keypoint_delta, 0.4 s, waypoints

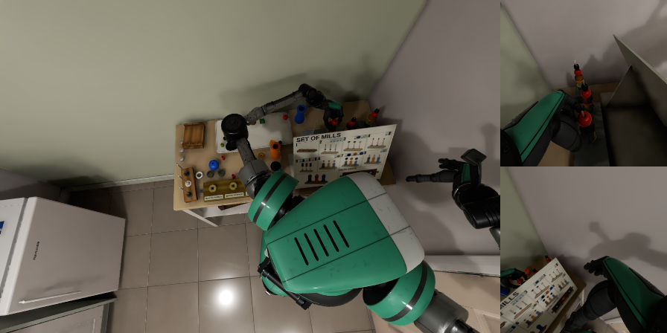R 433 632 217, -32 84 44, 90 13 42, 96, tips 15 -12 123, 21 106 124, 4 106 125, -13 107 122, -28 104 102. L 295 927 556, 17 89 -42, -92 0 -39, 20, tips 14 -22 124, 15 -71 126, 6 -44 74, -10 -40 66, -21 -39 60. Base. Camera 1070, -9 93 36, 100 9 0

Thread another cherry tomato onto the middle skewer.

Rt500500500 L499453500495500498504500501t500500500i500499500m500500500r500500500l500500500 B500500500
